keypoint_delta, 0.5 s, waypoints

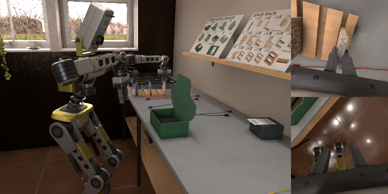R -104 319 1044, 10 99 -3, -28 0 -96, 45. L 160 412 1827, -1 100 0, 100 1 7, 12. Base. Camera 511, 0 28 96, 100 -1 0

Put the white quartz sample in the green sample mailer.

R500500500 L507401392491499499514499501
